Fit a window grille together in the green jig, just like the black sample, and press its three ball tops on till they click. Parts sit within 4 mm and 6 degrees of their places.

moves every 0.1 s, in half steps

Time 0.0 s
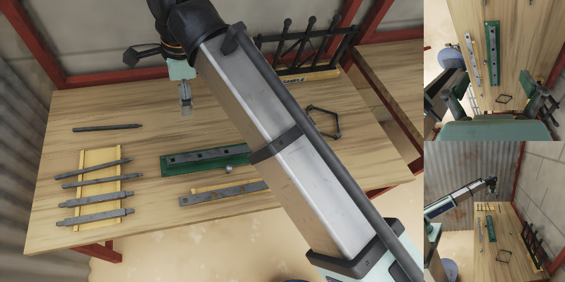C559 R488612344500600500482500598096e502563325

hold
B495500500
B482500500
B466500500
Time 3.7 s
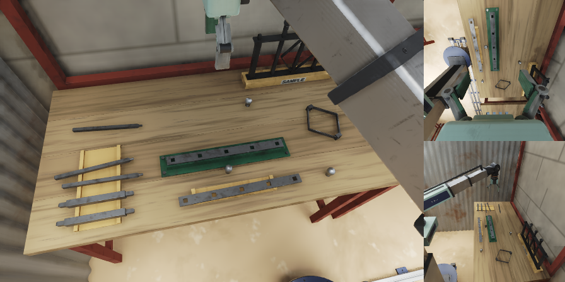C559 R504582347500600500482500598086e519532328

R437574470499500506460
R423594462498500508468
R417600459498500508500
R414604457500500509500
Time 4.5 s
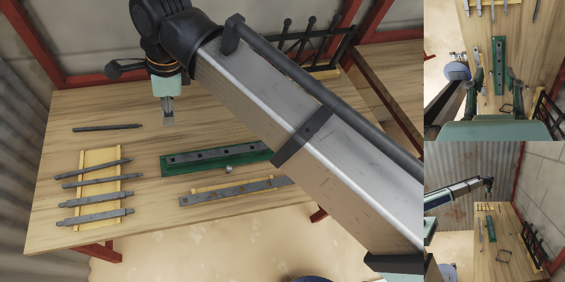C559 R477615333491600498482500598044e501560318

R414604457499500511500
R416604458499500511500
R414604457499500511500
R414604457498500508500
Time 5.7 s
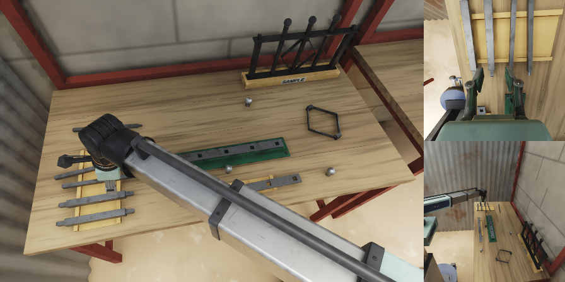C559 R434667313477597495482500598044e469607302

R453558477499500506500
R467542482
R477526487
R488512493
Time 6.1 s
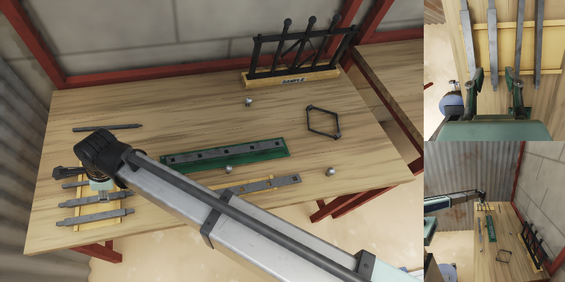C559 R428674310475597495481500598044e464615299

hold
R500502500
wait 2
R496506500
R487514499
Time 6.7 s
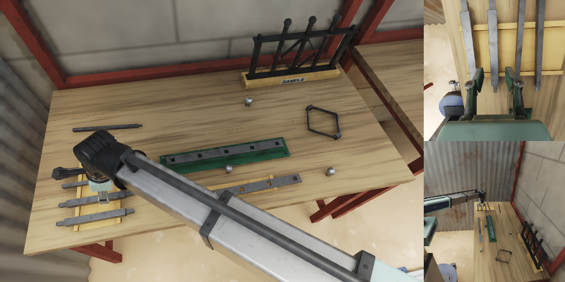C559 R428675309475597495482500598044e463615299

R472528496
R461538492
R455548491
R457548490
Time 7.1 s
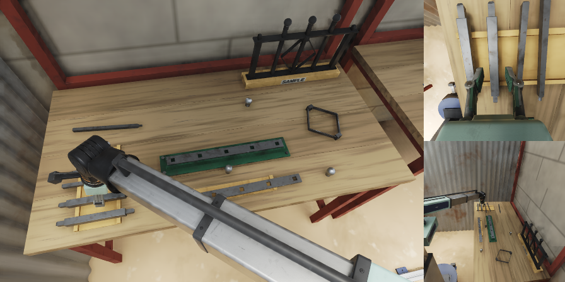C559 R423681308475597495482500598044e458621299

R472542494
R486532497
hold
hold
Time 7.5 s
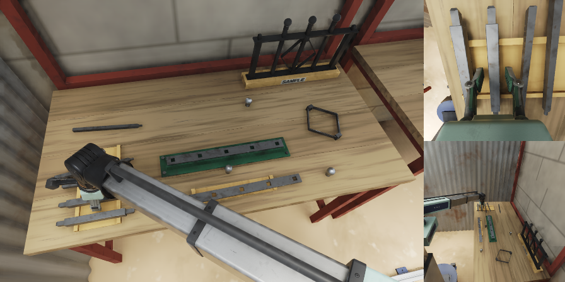C559 R419687308475597495482500598044e454626298

hold
hold
R500500500500500500460
R500500500500500500460
R500500500500500500460
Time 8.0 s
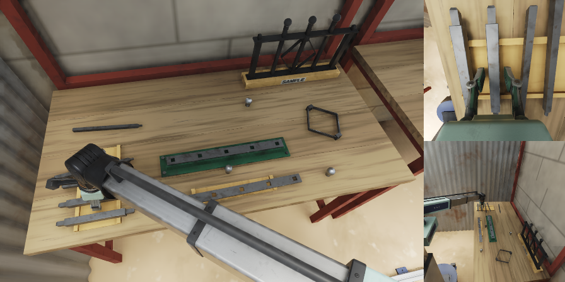C559 R419687308475597495482500598030e454626298

R500500500500500500461
hold
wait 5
R507484504501500498500
R521466507500500496500
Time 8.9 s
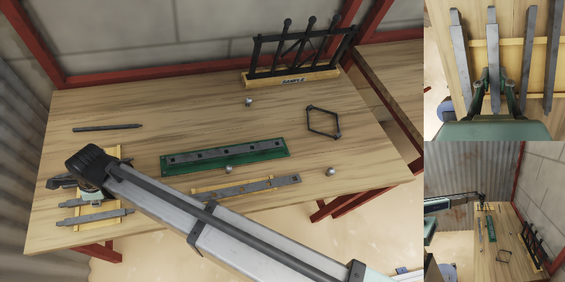C559 R419687308475597495481500598019e454626298

R554450518503500486500
R589442526504500477500
R611442534506500469500
R621440537507500467500
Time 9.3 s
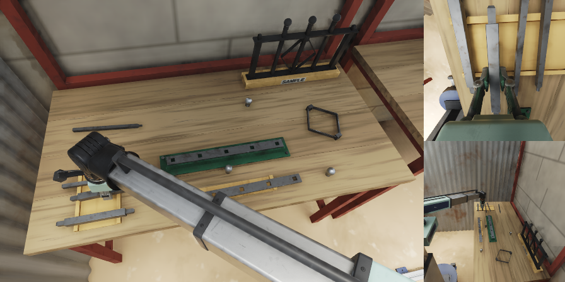C559 R431678312486599497481500598019e460617300

R623440538508500465500
R625442539506500464500
R625440539507500463500
R626442537507500463500
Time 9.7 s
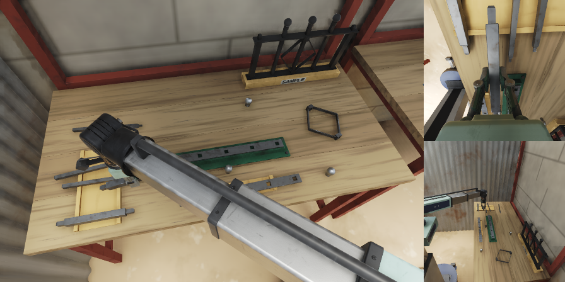C559 R452668318506600501481500598019e469608304

R625440539506500464500
R624440536506500464500
R625440539506500464500
R625440539509500464500
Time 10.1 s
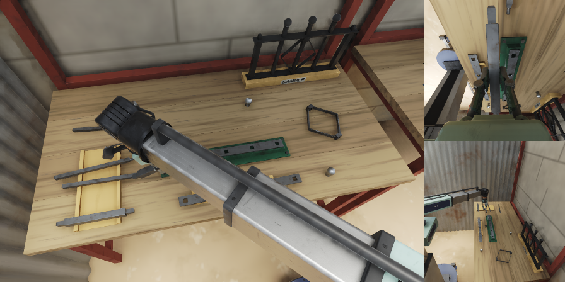C559 R473658324526597504481500598019e478600307

R625440539509500464500
R625444539507500463500
R625450539507500463500
R624456541507500463500
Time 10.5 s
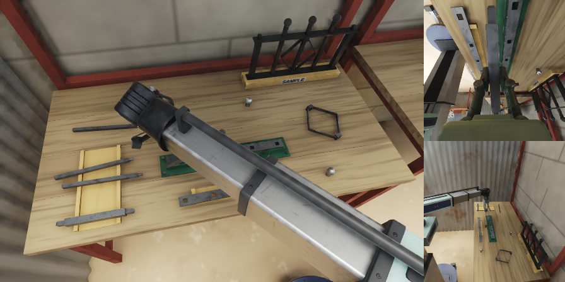C559 R494649331545589508482500598019e488596310

R626466542508500461500
R625476543507500458500
R626488544508500456500
R625498546508500456500
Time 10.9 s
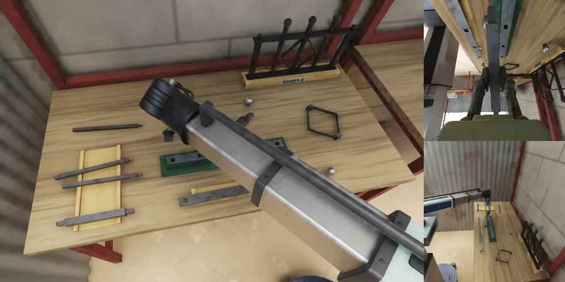C559 R515644338564576512482500598019e497598314

R627508547509500455500
R624516548509500455500
R624526548508500452500
R622530549508498452500
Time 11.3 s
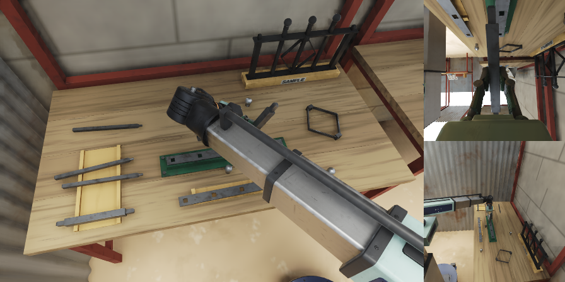C559 R537646346581557515482500598019e507610320

R615530545509498455500
R603528541508498461500
R585524533507500467500
R567520528505500473500
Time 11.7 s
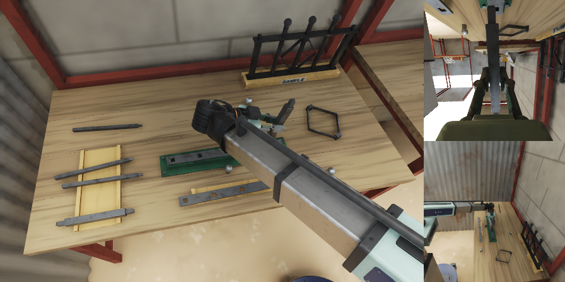C559 R555651353592535517482500598019e517624325

R546514521503500481500
R532510513502500488500
R517504507
hold
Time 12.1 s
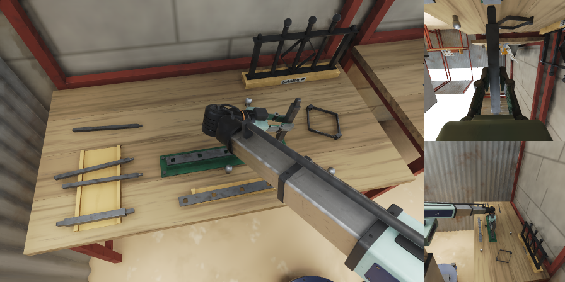C559 R561653356595526517482500598019e522631327

hold
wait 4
R500506500
R500512500501498498500
R499520502
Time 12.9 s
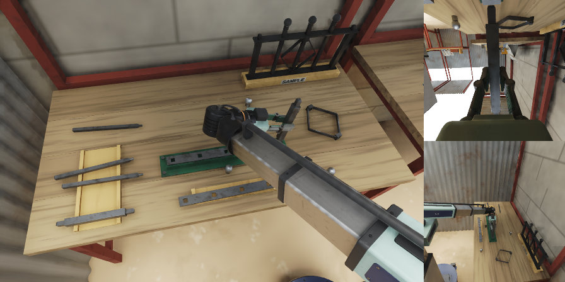C559 R562654356595526518482500598019e522632327

R499524502
R499532502
R500536500
R498534499
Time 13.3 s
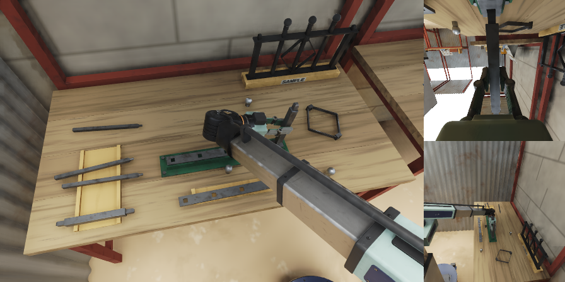C559 R562659356595525518481500598019e522636327

R500530500500500500500
R500518500
hold
R500502500
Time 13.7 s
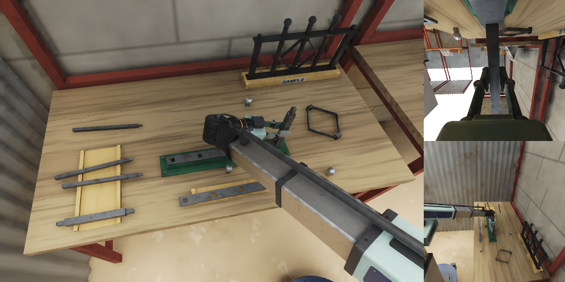C559 R562663356595525518481500598019e521640327

hold
hold
R500502500500500500524
hold
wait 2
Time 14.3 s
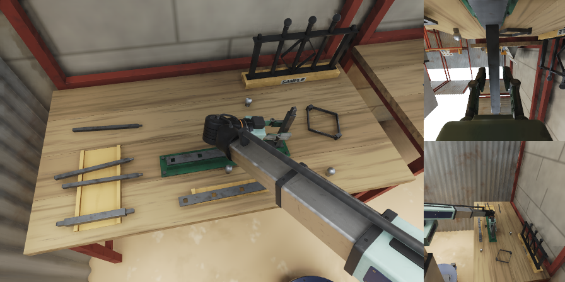C559 R561663356595525518481500598044e521640327

hold
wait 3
R481500497
R460502494499500502500
R431504496499500511500
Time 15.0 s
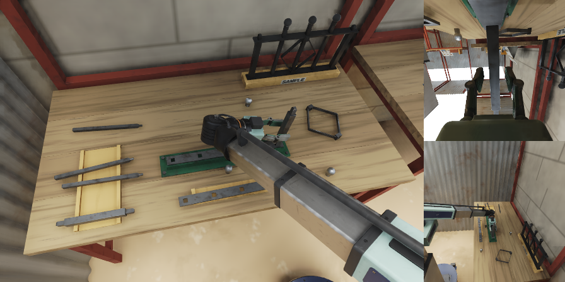C559 R559663356595525518481500598044e519640327

R409508503497502521500
R393510512495502534500
R385514519493502542494
R383514522492502548500
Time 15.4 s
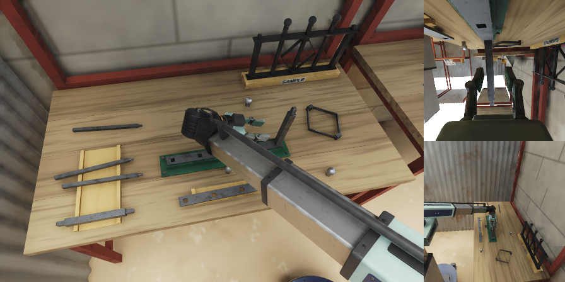C559 R542664357590541517482499598044e507634329

R383516522491502550500
R381514521493502551504
R380514523494500549500
R380514523494502549500
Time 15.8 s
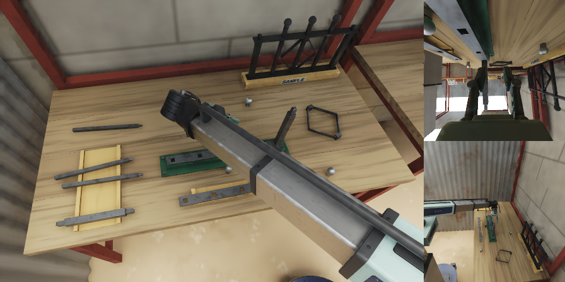C559 R522667361574565514483499599037e496624335

R380514523494502549500
R380514523493502551500
R380514523493500551500
R380512523493500551500
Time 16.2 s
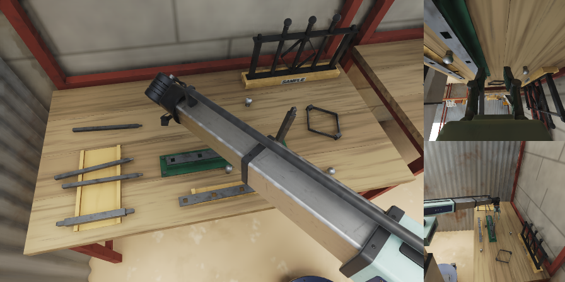C559 R502669365553584510485498599038e488617341

R378514522493500551500
R378512522493502551500
R378512522493502551500
R380512523493502551500
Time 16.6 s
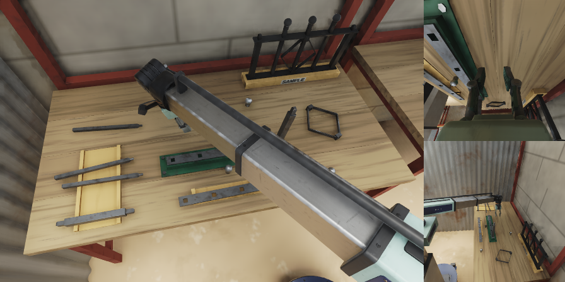C559 R481671368527596506486498599038e482613347

R380514523493502551500
R380512523493502551500
R380512523494502549500
R380512523494502549500
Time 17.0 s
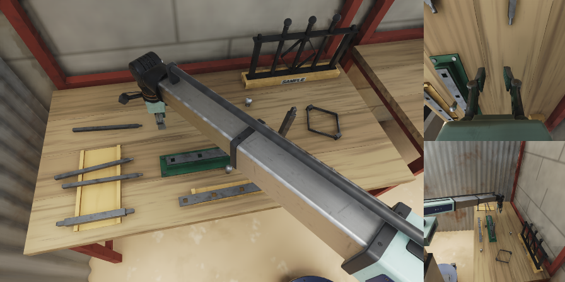C559 R460673372498600501488499599038e478613353

R383512522492500548500
R391510520493500546500
R403510520495500543500
R418508517496502537500
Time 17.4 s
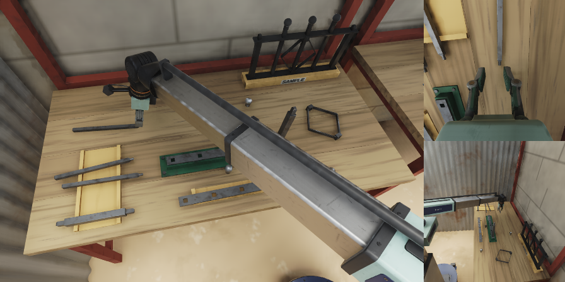C559 R441675376472596497488500599038e474616359

R435508515496502528500
R456506510496502520500
R471504507498500512500
R485502503500500509500
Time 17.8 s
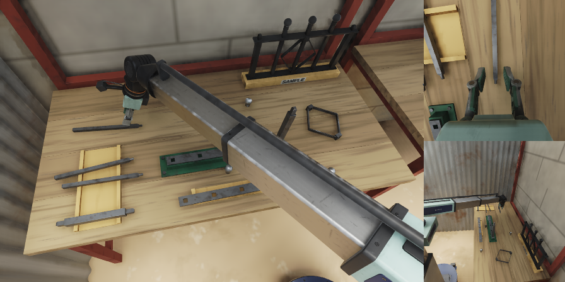C559 R432676378460591495489500599038e471620362

hold
hold
R500500500500500500500
hold
hold
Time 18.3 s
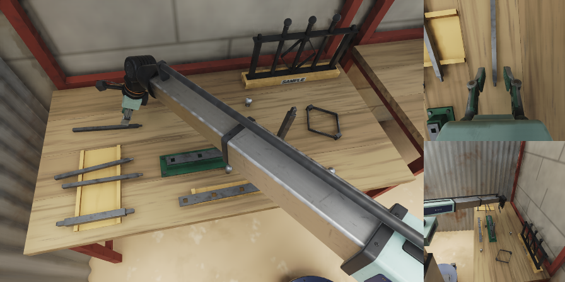C559 R431676378458591495489500599038e471620362

R489506499
R477512496
R453524495
R431536492500502500500
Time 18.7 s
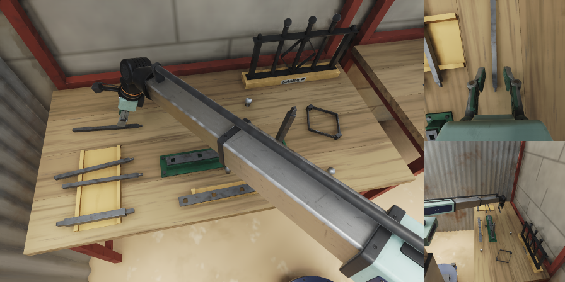C559 R426678377458591495489500599037e468622362

R418544491
R417548493
R439544494
R465536497
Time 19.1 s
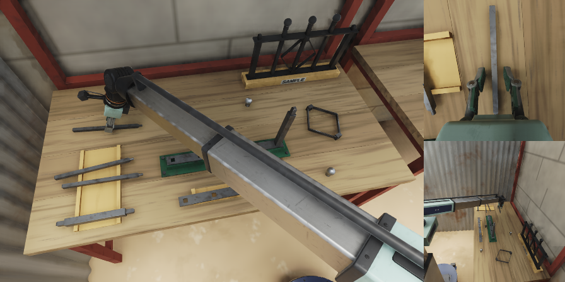C559 R414686376458591496490500599038e456629361

R488522498
hold
hold
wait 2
R500500500500500500462
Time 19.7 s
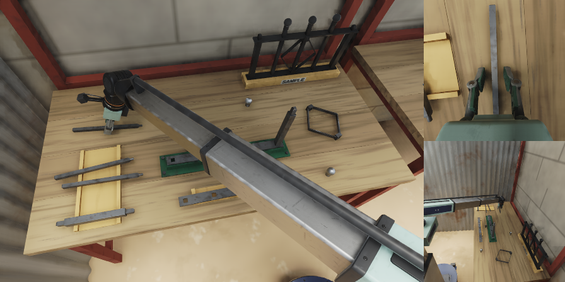C559 R413688376458591496490500599038e454631361

hold
hold
hold
hold
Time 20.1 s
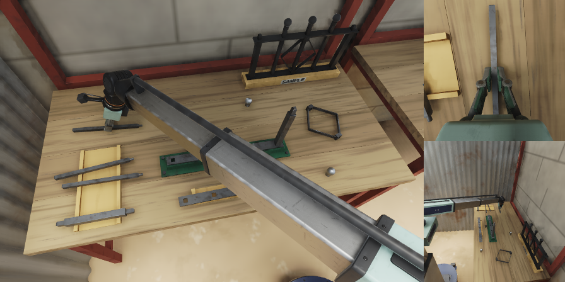C559 R413688376458591496490500599011e454631361

hold
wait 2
R507482499499500497500
R521462495500500491500
R554438489503500481500
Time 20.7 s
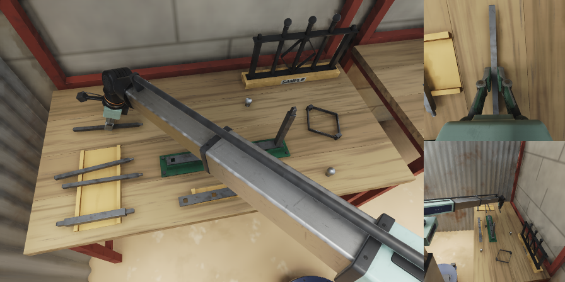C559 R415685376461592496490500599011e455629361

R587422479506498469500
R610418474506498460500
R617418473505498457500
R620418472506498455500
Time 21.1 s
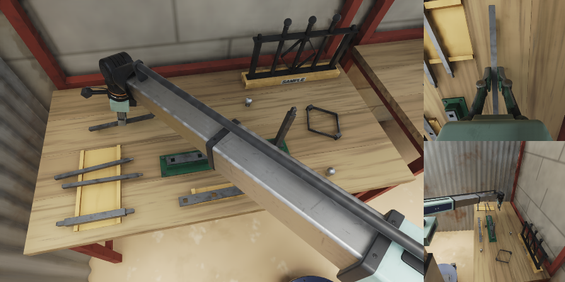C559 R433672371481598499489499599011e460614355

R620418472506498455500
R620416472506498455500
R621416471506498455500
R620416472506498455500
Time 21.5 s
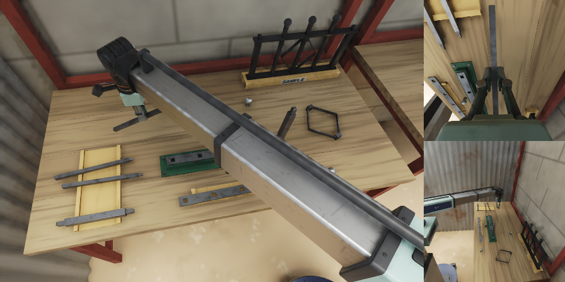C559 R453658367507600502487498599011e466600349

R619418470506498455500
R620418472507498454500
R621424471507498454500
R623434472507498454500
